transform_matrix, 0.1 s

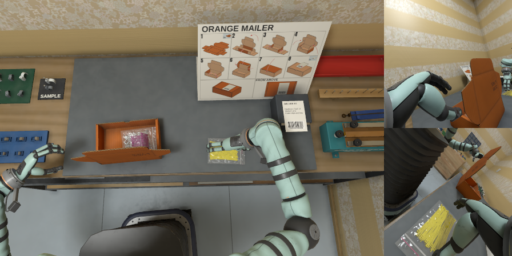R 411 -343 841, 0 0 -100, 7 100 0, 81, tips 12 -31 89, 18 110 89, 4 110 91. L 399 192 976, 14 -80 -58, -79 27 -55, 42, tips 13 -12 104, 18 -66 105, 3 -67 105. Base. Camera 222 -198 1808, 28 -2 -96, -9 -100 0
right matrix: -0.997 0.074 0.000 0.411 0.074 0.997 -0.002 -0.343 0.000 -0.002 -1.000 0.841; gripper: 0.081; thumb: 0.012 -0.031 0.089; index: 0.018 0.110 0.089; middle: 0.004 0.110 0.091
left matrix: -0.599 -0.789 0.140 0.399 -0.536 0.265 -0.801 0.192 0.595 -0.555 -0.582 0.976; gripper: 0.042; thumb: 0.013 -0.012 0.104; index: 0.018 -0.066 0.105; middle: 0.003 -0.067 0.105
base: 0.000 0.000 0.000

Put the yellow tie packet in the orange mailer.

right matrix: -0.997 0.074 -0.003 0.410 0.074 0.997 -0.009 -0.336 0.002 -0.009 -1.000 0.823
left matrix: -0.598 -0.789 0.140 0.399 -0.537 0.265 -0.801 0.193 0.595 -0.554 -0.582 0.976; index: 0.018 -0.067 0.105; middle: 0.003 -0.066 0.105
